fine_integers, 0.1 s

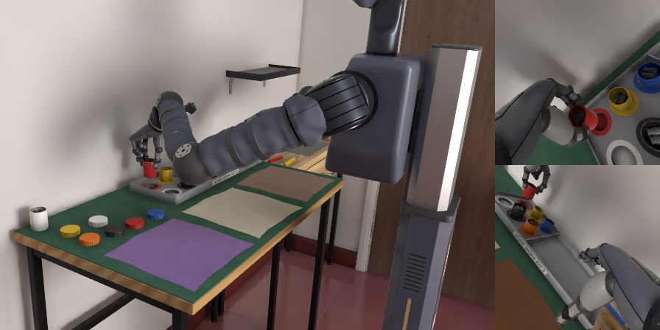R 496 -283 122, 27 12 -96, 87 41 29, 96, tips 15 -12 123, 21 106 124, 4 106 125, -13 107 122, -28 104 102. L 674 81 94, 0 0 -100, -99 15 0, 32, tips 15 -22 124, 24 -68 125, 6 -69 125, -10 -42 56, -22 -42 51. Base. Camera -226 1129 541, 45 -84 -31, -87 -49 5
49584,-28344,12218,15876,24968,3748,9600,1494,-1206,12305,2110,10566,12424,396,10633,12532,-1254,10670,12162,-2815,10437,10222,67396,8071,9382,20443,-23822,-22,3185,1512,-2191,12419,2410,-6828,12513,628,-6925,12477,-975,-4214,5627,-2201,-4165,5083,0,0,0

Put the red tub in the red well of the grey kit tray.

49588,-28310,12229,15874,24970,3747,9600,1492,-1200,12307,2112,10562,12425,393,10631,12533,-1256,10666,12164,-2816,10434,10224,67372,7550,7666,20406,-23861,-20,1691,1706,-4160,11939,2257,-5802,12233,539,-5997,12186,-983,-4229,5616,-2141,-4083,5153,2,1,-2
